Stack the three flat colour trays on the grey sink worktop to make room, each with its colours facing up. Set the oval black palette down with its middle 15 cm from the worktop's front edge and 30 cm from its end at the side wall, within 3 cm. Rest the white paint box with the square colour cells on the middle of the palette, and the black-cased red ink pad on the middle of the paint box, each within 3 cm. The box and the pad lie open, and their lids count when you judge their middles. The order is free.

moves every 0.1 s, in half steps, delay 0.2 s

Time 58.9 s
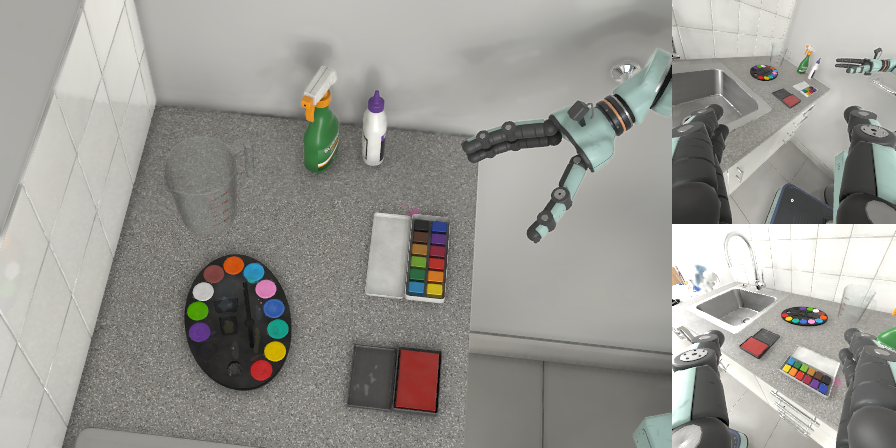C558 R564814467418537457458512590152t500408677i515590678m485590678e651740428 L561808309459535584577463552152t500592677i515409678m485409678e668743253

hold
Rt500498499i500503499m500503499
Rt500490494i500510495m500510495
Rt500481487i500520488m500520488
Rt500476482i500524484m500524484
Rt500480485i500520486m500520486
Rt500489491
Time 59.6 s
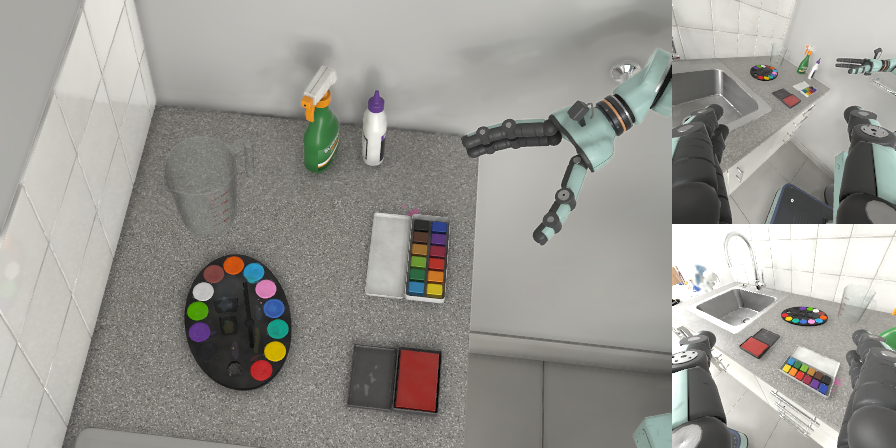C558 R564814467418537457458512590152t500396669i515603671m485603671e651740428 L561808309459535584577463552152t500592677i515409678m485409678e668743253

hold
Rt500500499
Rt500503502
R499502498499500498500t500507506i500496502m500496502
R499508498500500496500t500510508i500492504m500492504
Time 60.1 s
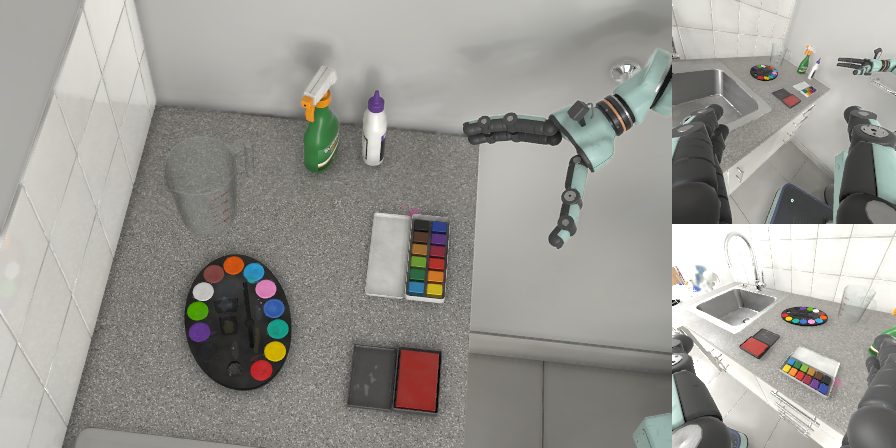C558 R564814467418537457458512590152t500381657i515618660m485618660e651740428 L561808309459535584577463552152t500592677i515409678m485409678e668743253

R498518496500500491500t500511510i500489507m500489507
R497528493499502485500t500512509i500489508m500489508
R494540492498504477500t500510507i500489508m500489508
R494552492500504471500t500505503i500494504m500494504
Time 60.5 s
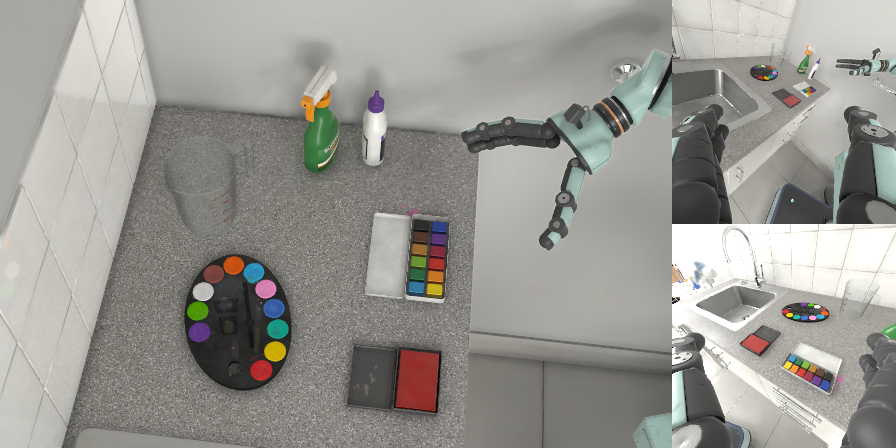C558 R564817466419540457459514590152t500391666i515610665m485610665e651740428 L561808309459535584577463552152t500592677i515409678m485409678e668743253

R492558493502506468500t500503502i500494504m500494504
R489562496506508466500t500502501i500497501m500497501
R488562497508512465500t500513506i500489505m500489505
R485564501511512466500t500501500i500498501m500498501
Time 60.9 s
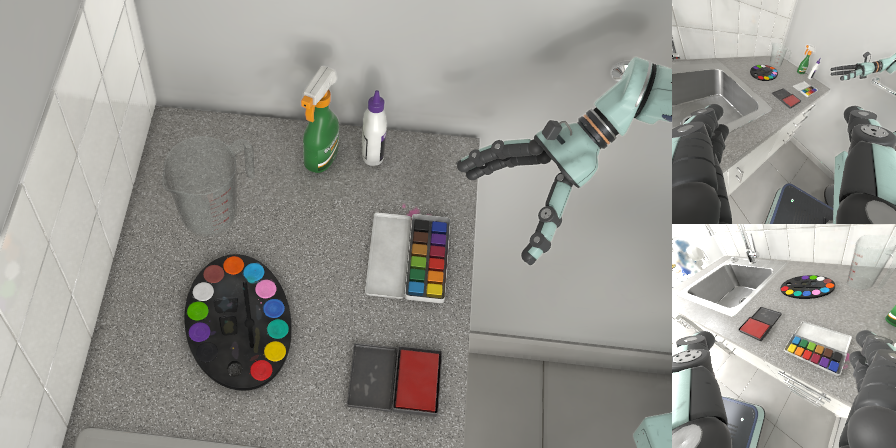C558 R563829465428556460466522592152t500399671i515601672m485601672e650741428 L561808309459535584577463552152t500592677i515409678m485409678e668743253

R481562507513514467500t500504502i500496502m500496502
R477560511517516470500t500512505i500490504m500490504
R468556513519518475500t500495497i500504498m500504498
R460550514521520479500t500504502i500496502m500496502
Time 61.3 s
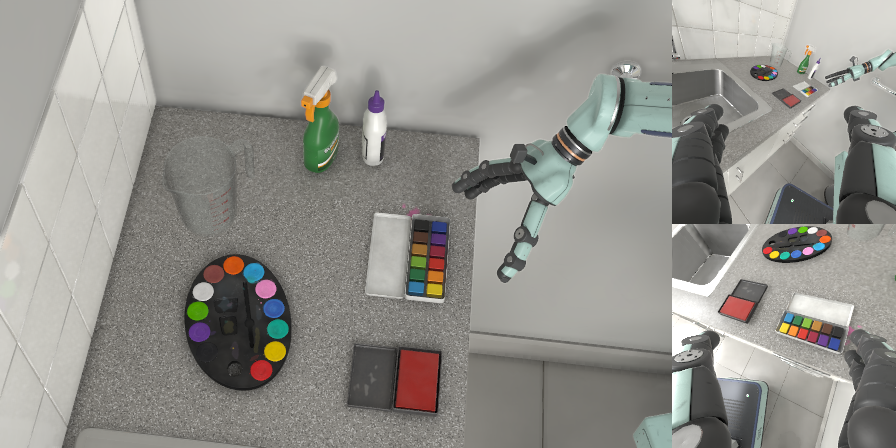C558 R559843466440575471480521596152t500404673i515596674m485596674e648741429 L561808309459535584576463552152t500592677i515409678m485409678e668743253

R453542513521520483500t500492497i500504499m500504499
R451534512522518490500t500494498i500504499m500504499
R449524509520514495500
R449518504517512499500t500496498
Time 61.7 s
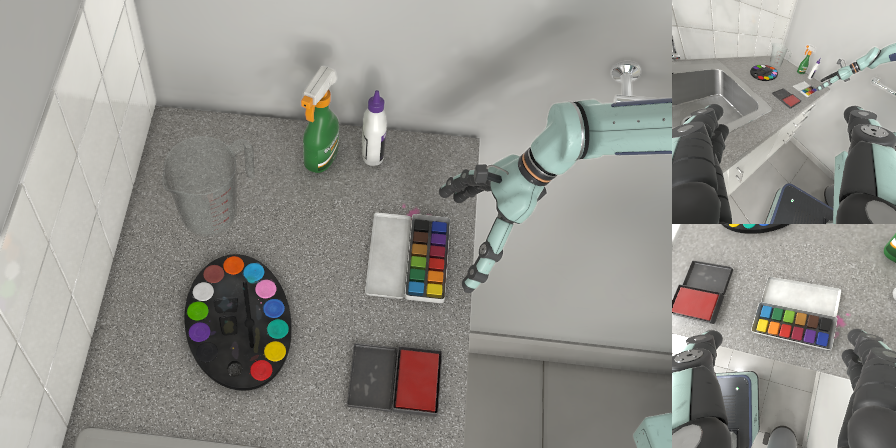C558 R551853469449585490495509599152t500405675i515594675m485594675e645742433 L561808309459535584576463552152t500592677i515409678m485409678e668743253

R453510500513510500500
R462506498512508501500
R472502498508506503500
R483500497504504503500
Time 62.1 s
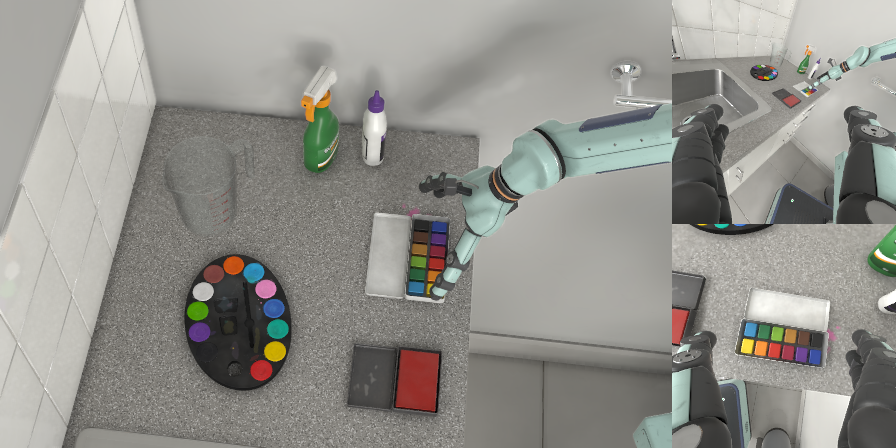C558 R541857470450587503503498600152t500400672i515598674m485598674e641745437 L561808309459535584576463552152t500592677i515409678m485409678e668743253

R492500497
hold
hold
hold
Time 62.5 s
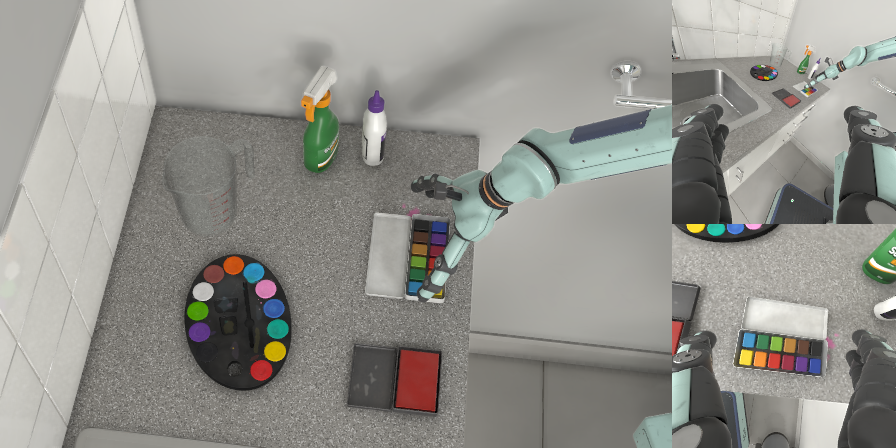C558 R537857470449586507505496600152t500400672i515598674m485598674e640745439 L561808309459535584577463552152t500592677i515409678m485409678e668743253

hold
R498508501
R496518502t500498499i500502499m500502499
R495532503500502500500
R492540502t500499499
R491540500e485520534
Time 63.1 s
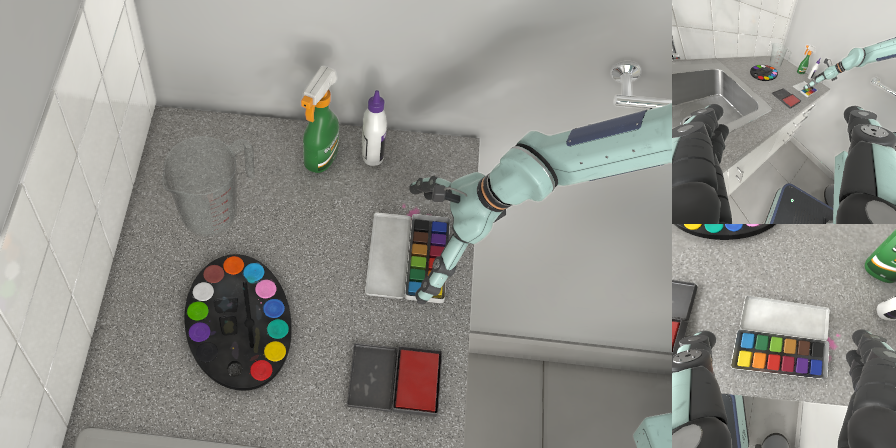C558 R537859470449586507506496600152t500399672i515599673m485599673e639746440 L561808309459535584577463552152t500592677i515409678m485409678e668743253

R492534502503500501500
R495528503
R495522498
R498514501
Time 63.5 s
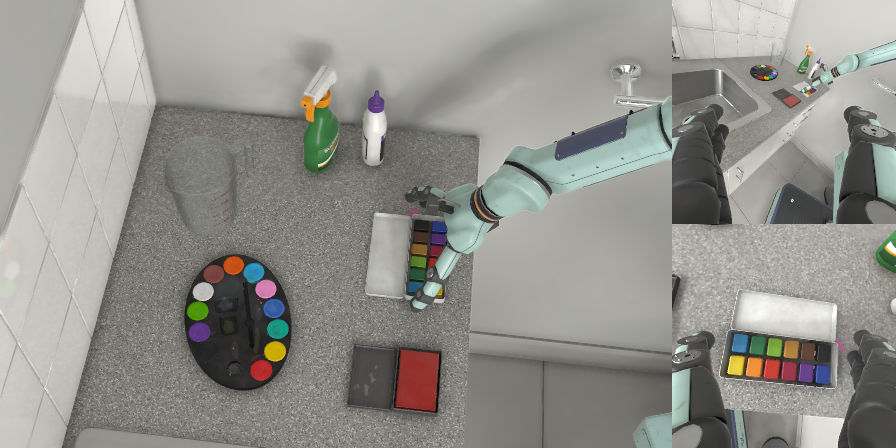C558 R535867471449586508506495600152t500399671i515600673m485600673e636750447 L561808309459535584577463552152t500592677i515409678m485409678e668743253

R498508501
R500504500
hold
hold
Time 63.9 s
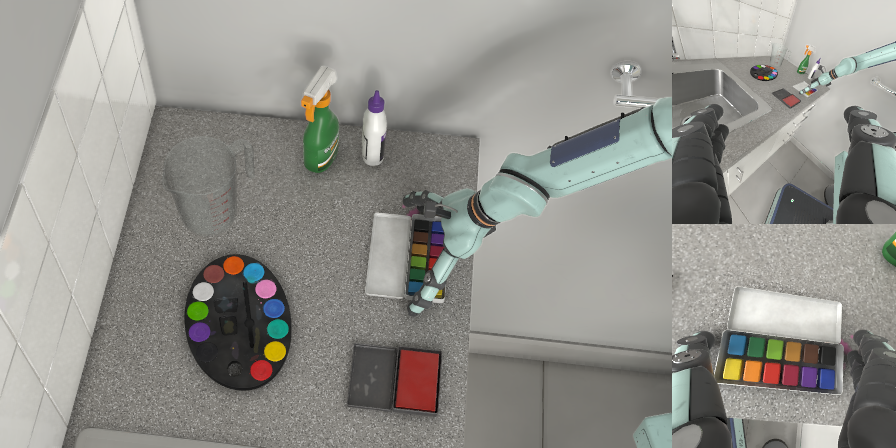C558 R534870471449586508506495600152t500399671i515600673m485600673e634751448 L561808309459535584577463552152t500592677i515409678m485409678e668743253

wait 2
Rt500503502i500495503m500495503
Rt500507504i500491505m500491505
Rt500510506i500488505m500488505
Rt500511504i500488503m500488503
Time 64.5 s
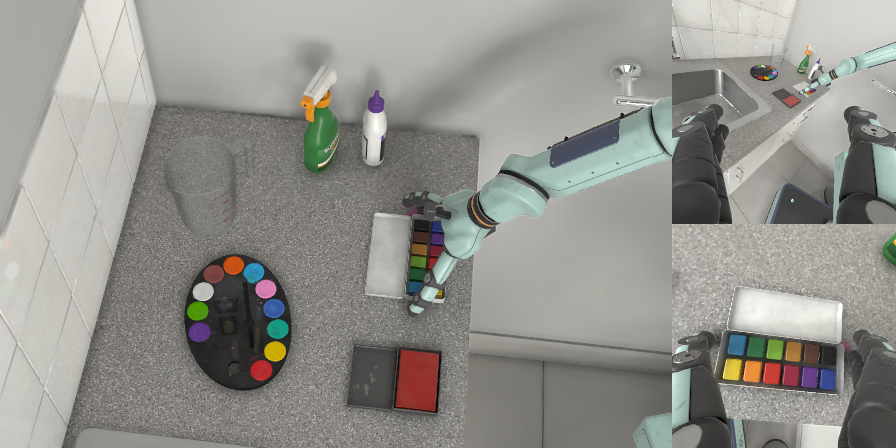C558 R534870471449586508506494600152t500400672i515598674m485598674e634751449 L561808309459535584577463552152t500592677i515409678m485409678e668743253

Rt500510502i500495501m500499500
Rt500497498i500497500m500503499
Rt500502501i500496501m500492503
Rt500514506i500485504m500477507
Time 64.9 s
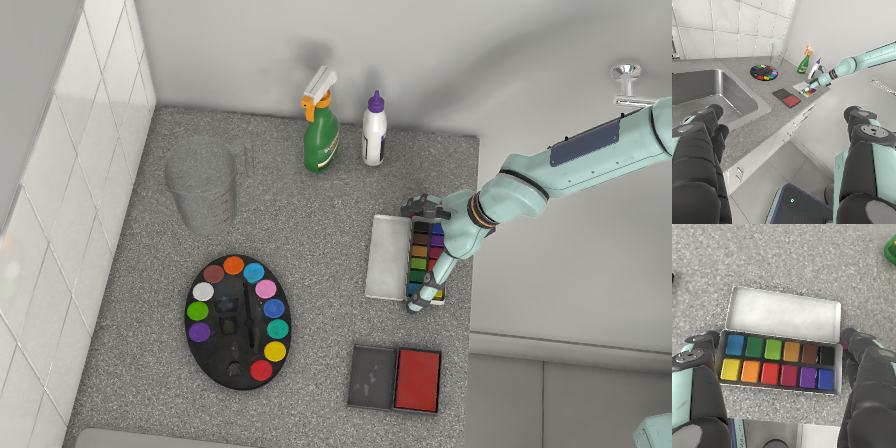C558 R534870470449586507506495600152t500407674i515586678m485592676e634751449 L561808308459535584577463552152t500592677i515409678m485409678e668743253

Rt500531510i500475506m500469508
Rt500536510i500474505m500468507
R501498502t500539510i500477501m500464505
R500492504t500537509m500462506
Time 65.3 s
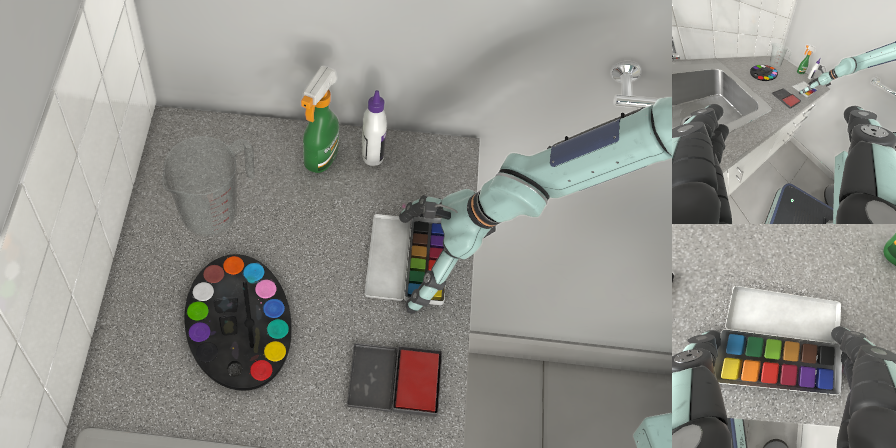C558 R534870470449586507506495600149t500408676i515569683m485590677e634752449 L561808308459535584577463552152t500592677i515409678m485409678e668743253

R500484504t500533508i500494499
R498472501t500525506i500503499m500463507
R491462495t500517505i500510499m500467508
R483458493t500509503i500515499m500472508
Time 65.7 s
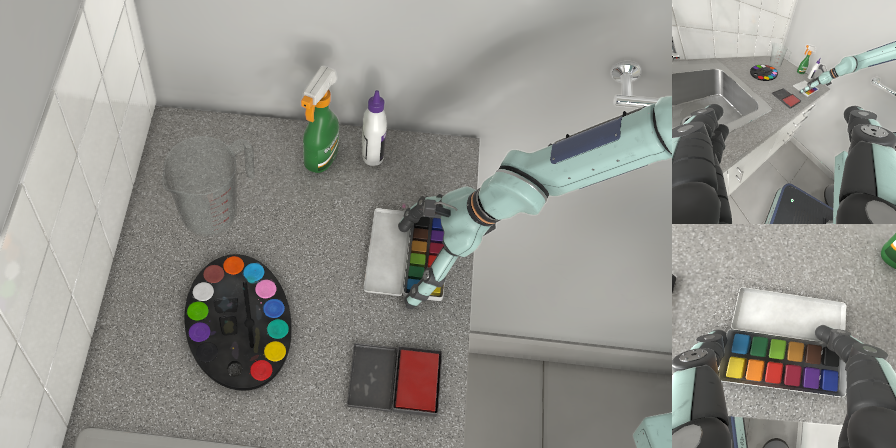C558 R534868471449586507506495600138t500413678i515552683m485594674e635751448 L561808309459535584577463552152t500592677i515409678m485409678e668743253

R467460487500498500500t500504501i500517498m500477507
R449464480500494500500t500503501i500513498m500478506
R426474471500492500500t500510503i500505499m500476506
R409488463500490500500t500516506i500498500m500476506
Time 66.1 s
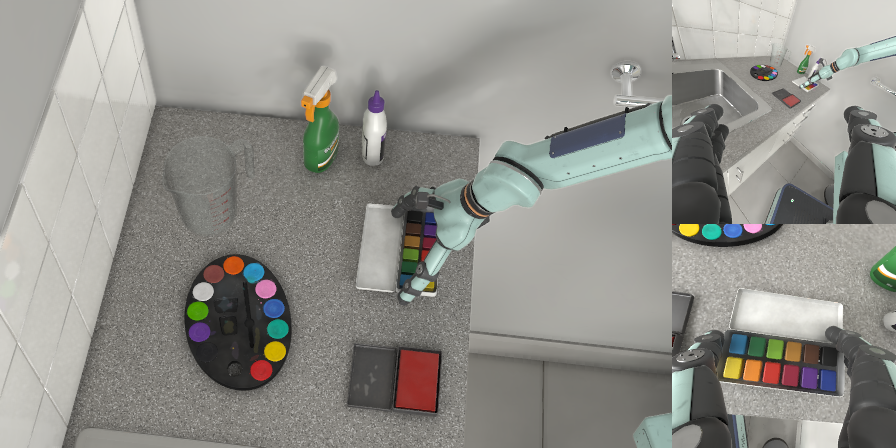C558 R529860469449586507505495600149t500408676i515568681m485591676e636749445 L561808309459535584577463552152t500592677i515409678m485409678e668743253

R400498461500488500500t500518507m500478506
R397502460500486500500e430548535
R397502460501486502500t500515506
R399502459501486502500t500515505m500476506
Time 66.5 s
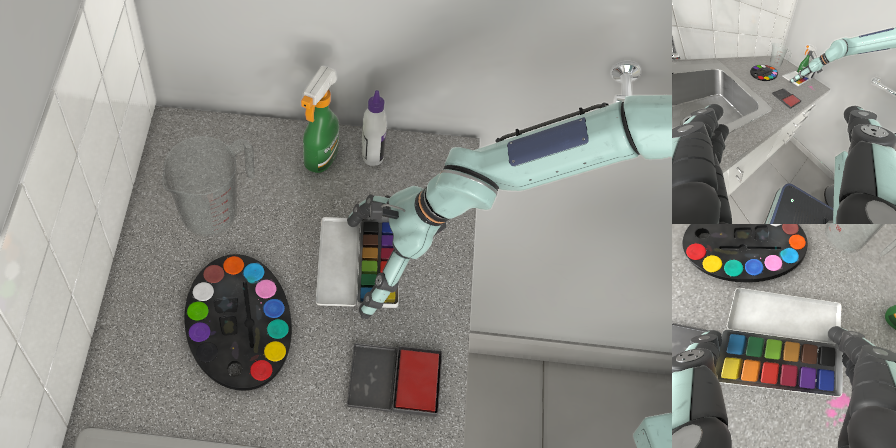C558 R510858461449586503497495600149t500407676i515568681m485589676e625755450 L561808309459535584576463552152t500592677i515409678m485409678e668743253

R398502458501486502500t500516505i500498500m500474506
R401504460501488502500t500517505
R408504464501490502500
R416502467501490502500t500515505i500500501
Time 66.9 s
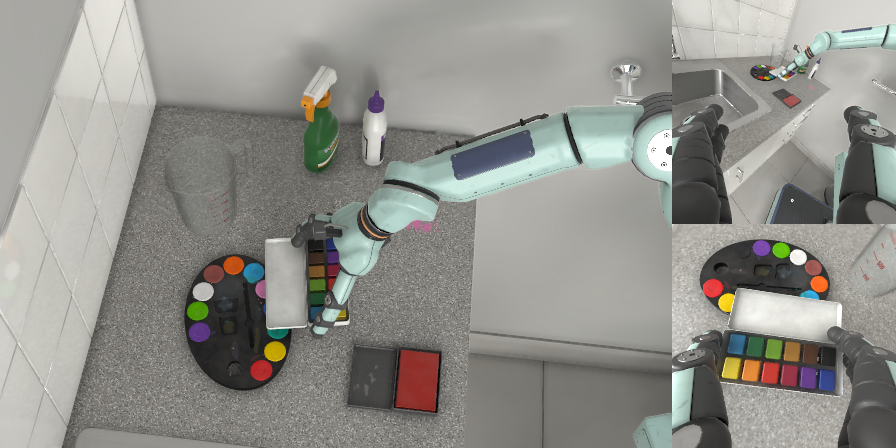C558 R488859452449586498487495599149t500407676i515567681m485590676e609766455 L561808309459535584576463553152t500592677i515409678m485409678e668743253

R426500471499490503500t500513505i500502500m500476506e441552497
R437500475499492503500t500511504i500504500m500477506
R450500479501494502500
R461498483501494502500t500513505i500501500m500477506
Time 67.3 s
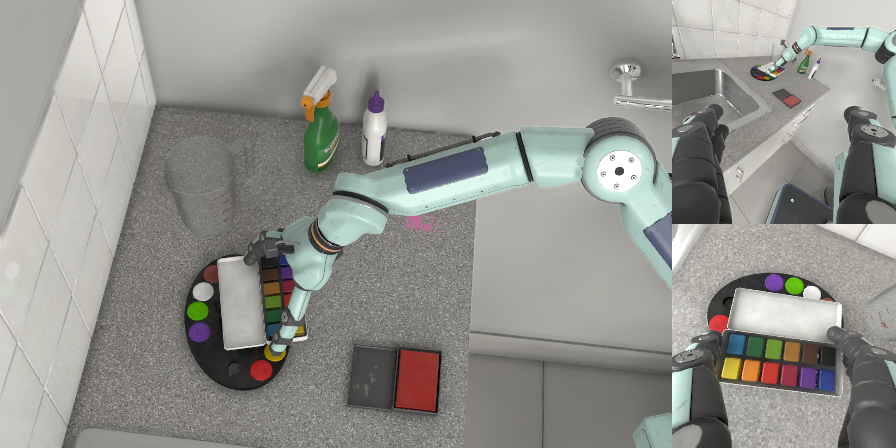C558 R471859445449586494479495598149t500407676i515567681m485589676e594777453 L561808308459535584576463552152t500592677i515409678m485409678e668743253

R472498489t500515506i500498500m500476506
R481500493500498500500t500517506i500497500m500475506
R489500496t500519507i500495500m500473506
hold
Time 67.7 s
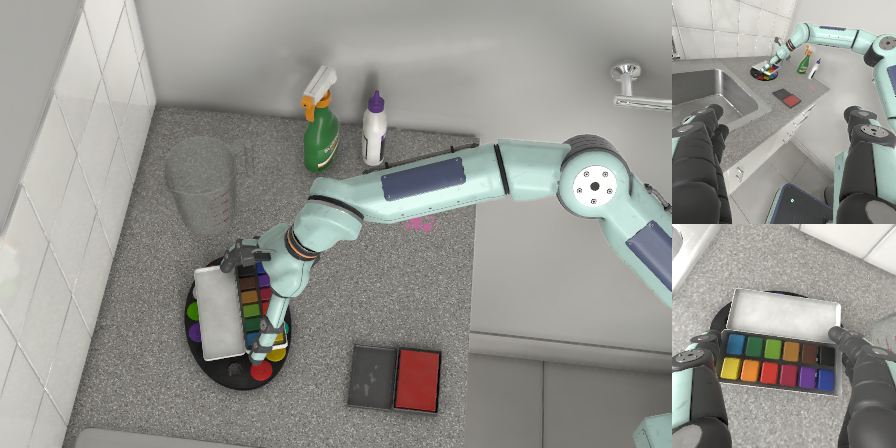C558 R463860442449586492476495597150t500406676i515569681m485589676e587784451 L561808309459535584576463552152t500592677i515409678m485409678e668743253

R500498500t500518506i500498500
Rt500516506i500501500m500474506
Rt500514505i500502500m500475506
Rt500513505i500503500m500476506
hold
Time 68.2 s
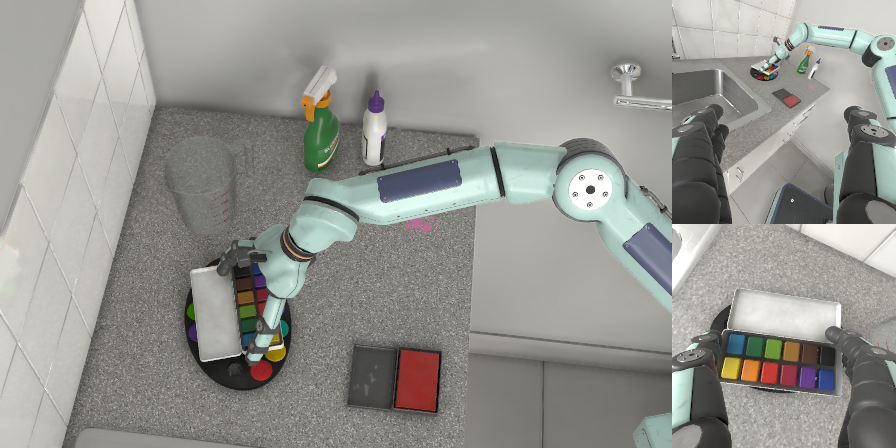C558 R462860442449586492476495597148t500406676i515566681m485589676e585785450 L561808309459535584577463552152t500592677i515409678m485409678e668743253

hold
R502506499t500516506i500499500m500474506
R501516497t500518506i500497500m500473506
R501522497m500472506
R500524500
R502520499t500515505i500501500m500473506
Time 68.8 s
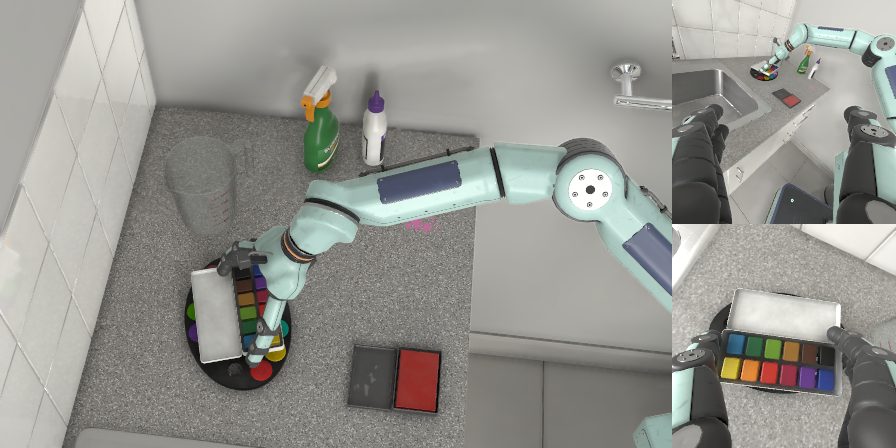C558 R462861442449586492476495597149t500406676i515567681m485588676e585785450 L561808309459535584577463552152t500592677i515409678m485409678e668743253

R502516499t500514505i500502500m500474506
R500510500t500513505i500503500m500475506
R501506502t500512505i500503500m500476506
Rm500477506
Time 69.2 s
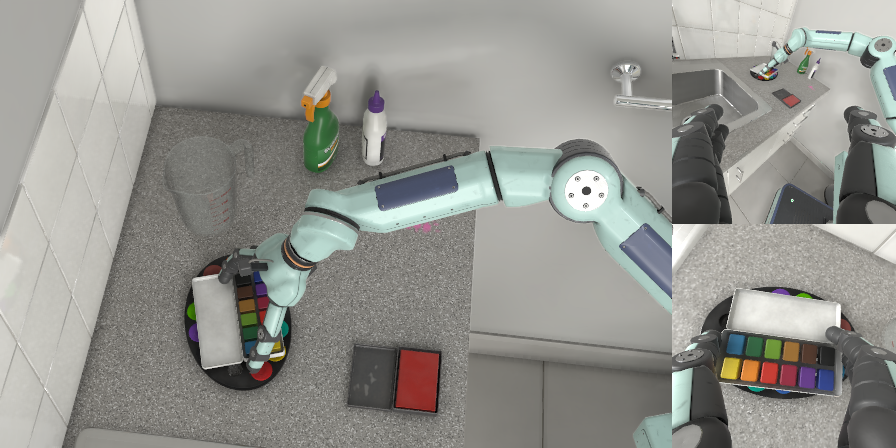C558 R462866441449586492476495597149t500406676i515566681m485588676e585787451 L561808309459535584577463552152t500592677i515409678m485409678e668743253

Rt500515506i500500499m500476506
Rt500519507i500497500m500475505
Rt500521507i500495500m500473505
Rt500520507i500497501m500474506
Rt500509504i500499500m500487504
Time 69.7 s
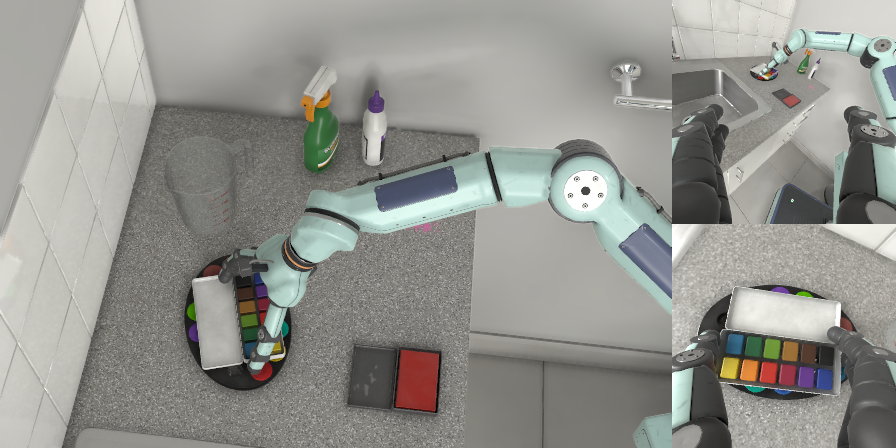C558 R462866442449586492476495597150t500405675i515567681m485587677e584787451 L561808309459535584577463552152t500592677i515409678m485409678e668743253

Rt500499500i500503500m500499501
Rt500498499m500500501
Ri500504499
Rt500499499m500500501
Rt500499499i500503500
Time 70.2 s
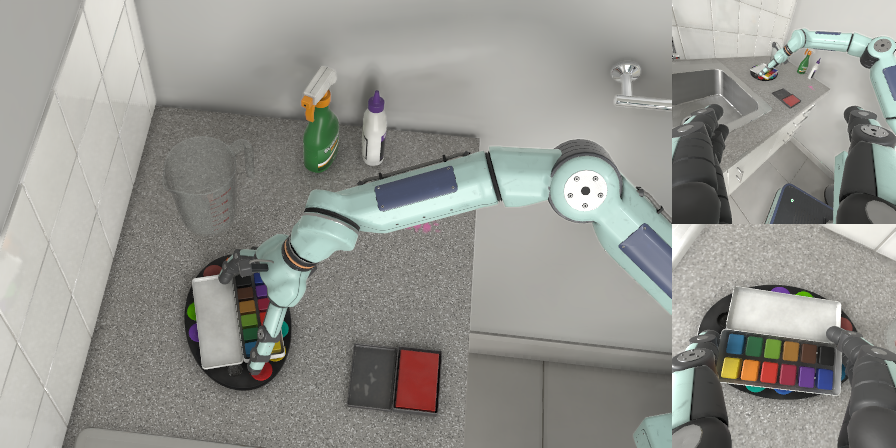C558 R462866442449586492476495597152t500404675i515567681m485590676e584787451 L561808309459535584577463552152t500592677i515409678m485409678e668743253

Rt500495497i500506500m500504500
Rt500494496i500515500m500507498
Rt500492494i500523495m500508496
Rt500490493i500526491m500508494
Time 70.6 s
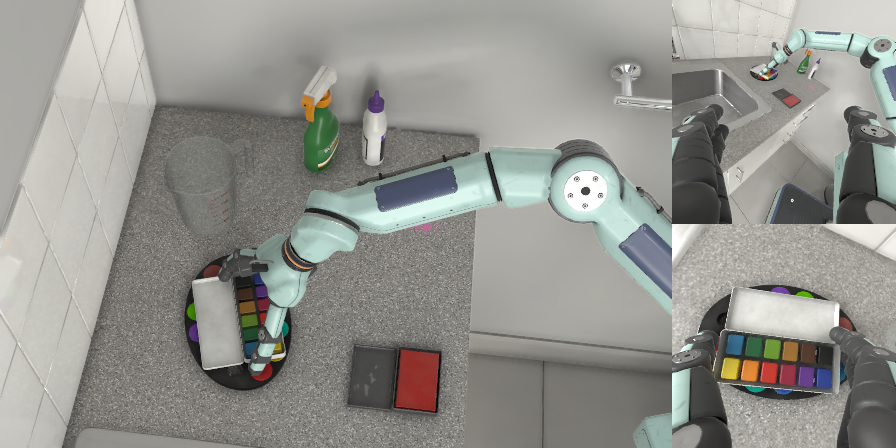C558 R462866442449586492476495597152t500401673i515572681m485593677e584787451 L561808309459535584577463552152t500592677i515409678m485409678e668743253

Rt500489492i500522489m500509493
Rt500488491i500518489m500511492
Rt500489490i500515489m500512491
Rt500494494i500514491m500513492
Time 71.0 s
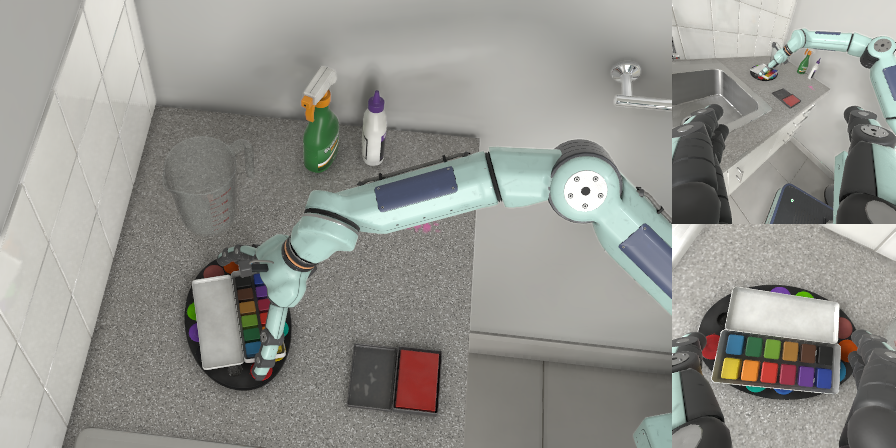C558 R462866442449586492476495597152t500389665i515600672m485602670e584787451 L561808309459535584577463552152t500592677i515409678m485409678e668743253

Rt500497496
hold
hold
Ri500501499
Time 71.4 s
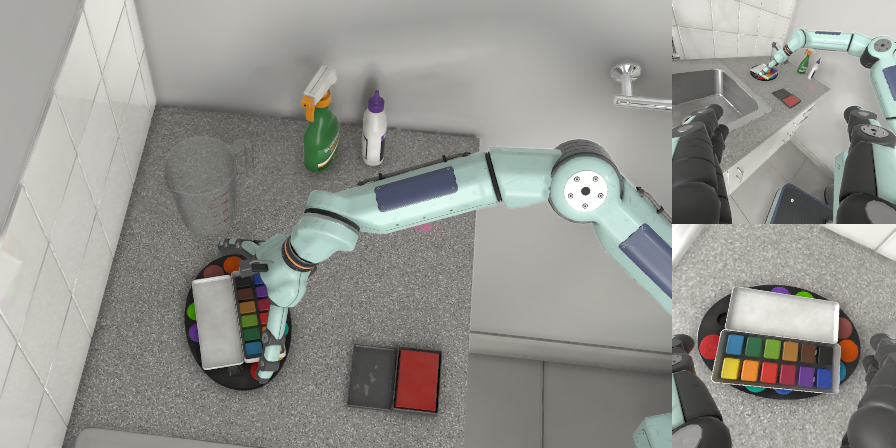C558 R462866442449586492476495597152t500381657i515616662m485617661e584787451 L561808309459535584577463552152t500592677i515409678m485409678e668743253

R497500499t500500501
R493500499499500503500t500501501
R485502496
R476502496498500505500
R465502492499500507500t500501501
R455502490497500508500
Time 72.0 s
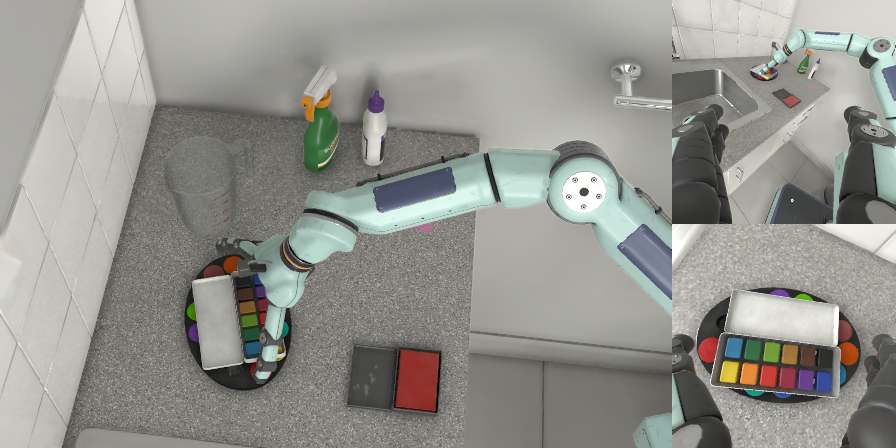C558 R461867441448585492476495597152t500382657i515617661m485617661e584788451 L561808309459535584577463552152t500592677i515409678m485409678e668743253

R450504488498500510500
R449506491496500511500
R452508492496500511500
R455510493498502510500
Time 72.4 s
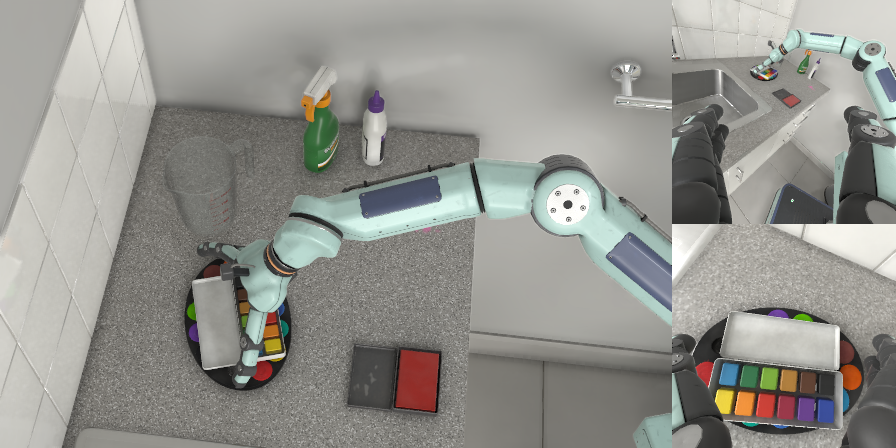C558 R452867439444582490476495597152t500383658i515617661m485617661e578794449 L561808309459535584576463552152t500592677i515409678m485409678e668743253

R461514492498502510500e479534492
R468516493500500509500e484534499
R477516498499500507500
R486514498
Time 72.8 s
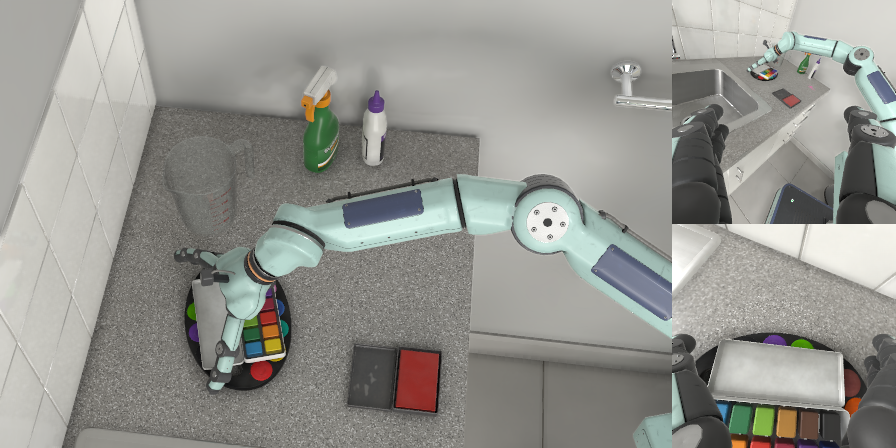C558 R442869437439578489477496597152t500383658i515617661m485617661e573801446 L561808308459535584576463552152t500592677i515409678m485409678e668743253

R493512499499500503500
R497510499499500503500
hold
hold
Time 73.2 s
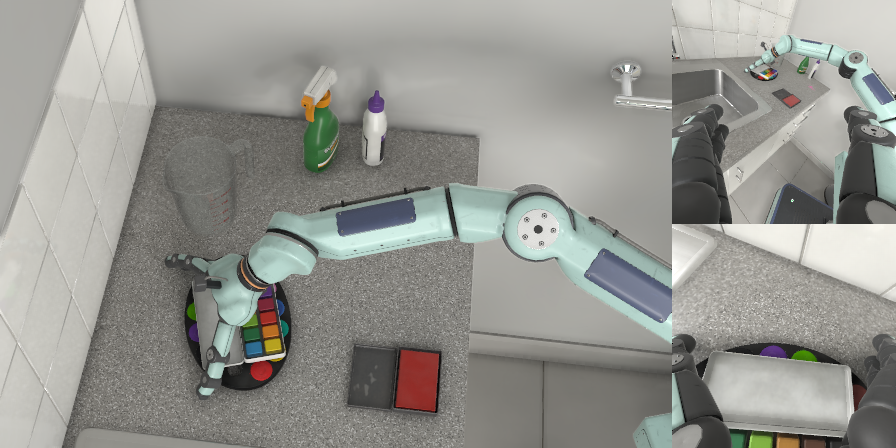C558 R439873437436576488477496597152t500383658i515617661m485617661e571806446 L561808309459535584577463552152t500592677i515409678m485409678e668743253

hold
hold
R500500500
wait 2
R503500501
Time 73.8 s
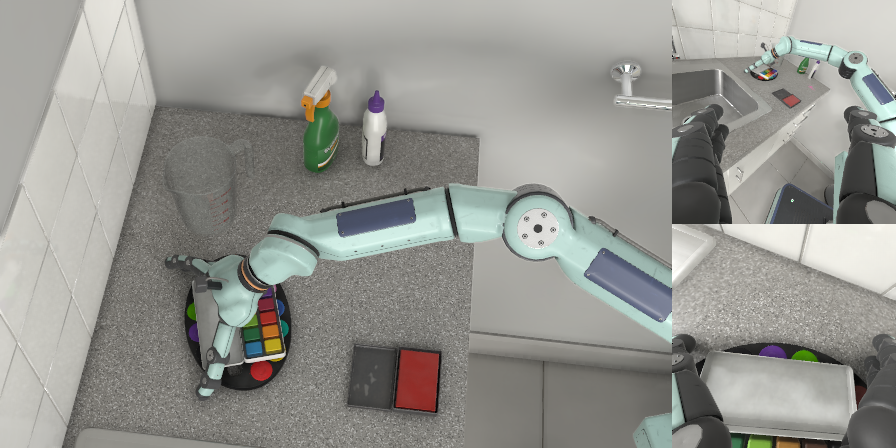C558 R439873437436576488477496597152t500383658i515617661m485617661e571806446 L561808309459535584577463552152t500592677i515409678m485409678e668743253

R508500503
R517500507500502500500
R524502509
R533502513499502498500
R540502519501504497500
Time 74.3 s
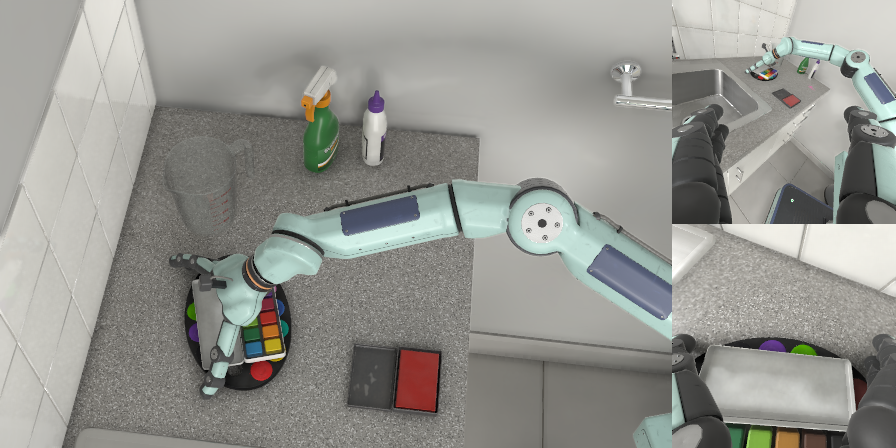C558 R441873438435575489478495597152t500383658i515617661m485617661e573804448 L561808309459535584577463552152t500592677i515409678m485409678e668743253

R546502527501506497500
R551502533501506497500
R557502541500506496500
R560502542500506496500
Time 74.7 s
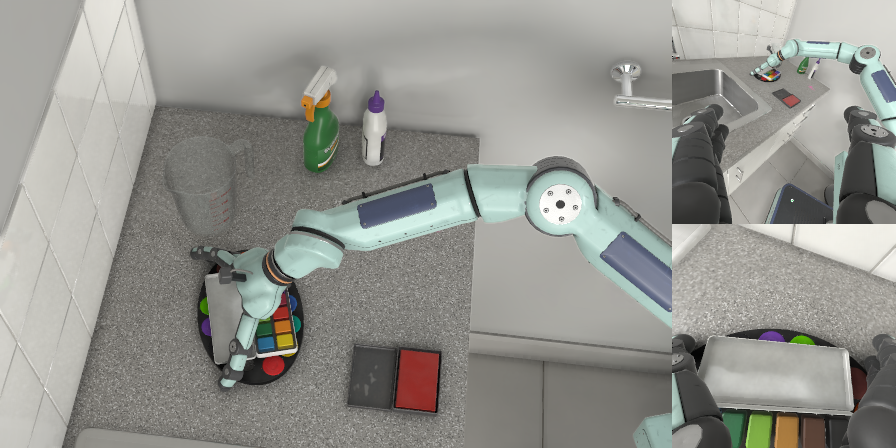C558 R449873442436576491481495598152t500382658i515617661m485617661e578797452 L561808308459535584577463552152t500592677i515409678m485409678e668743253

R559502545500506496500m500500499
R559502545500506496500
R559502545500506496500
R561502544500508496500e543472521
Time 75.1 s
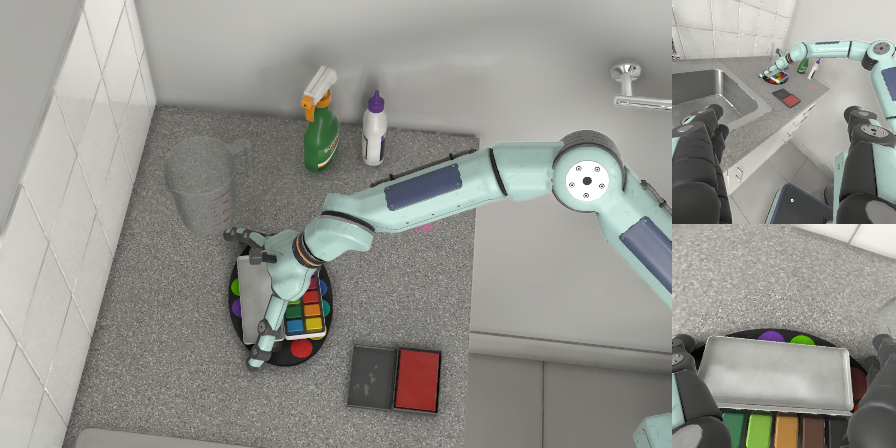C558 R462874452437578494486496599152t500382658i515617661m485617661e587789457 L561808309459535585577463552152t500592677i515409678m485409678e668743253

R562502542500508496500
R563502539500506496500
R565502535500506496500
R567502530499508494500m500503498
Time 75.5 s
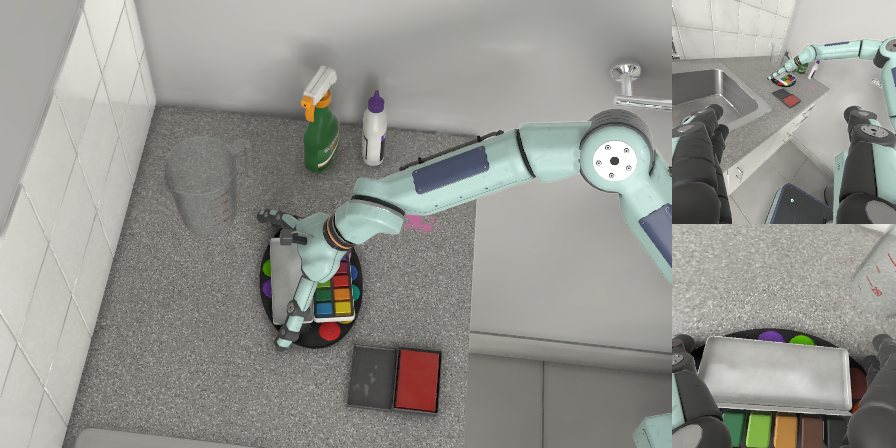C558 R475874460439579498491495599152t500382658i515617661m485615662e597782461 L561808309459535585577463552152t500592677i515409678m485409678e668743253

R566502526499508494500t500501501
R562502519498506496500m500503498
R559502512499506498500t500502501m500503498
R554502506500506496500
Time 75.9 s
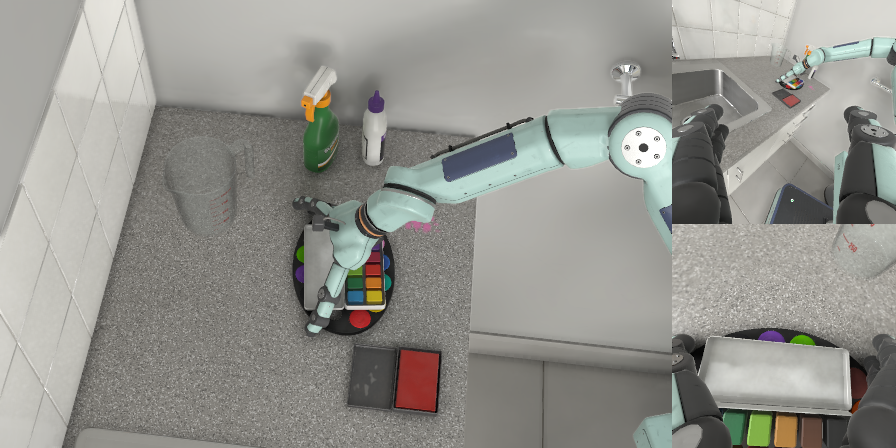C558 R489874467442581501496496600152t500382658i515617661m485616661e605775461 L561808309459535585577463552152t500592677i515409678m485409678e668743253

R545502501
R538502500501502497500t500501500
R530502499499502498500m500501499
R525502497499502498500
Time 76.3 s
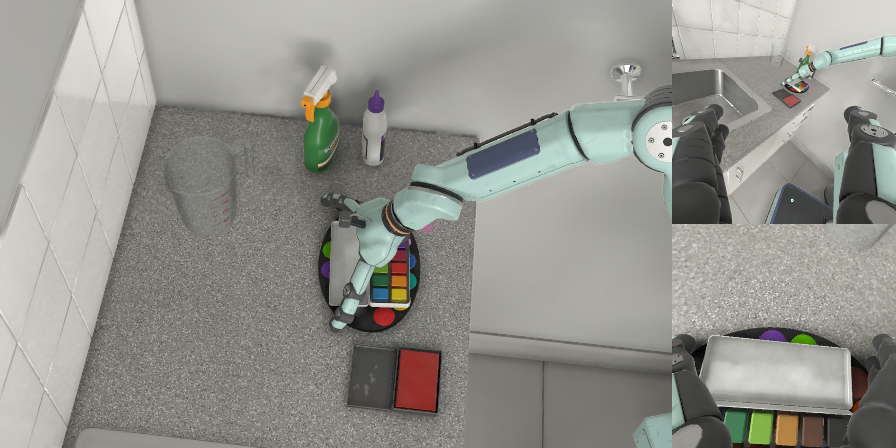C558 R499874468443582503499496600152t500383658i515617661m485618660e612769460 L561808308459535584577463552152t500592677i515409678m485409678e668743253

R516500497m500500499
R507502497t500500501
R501502497
R501502497m500501499
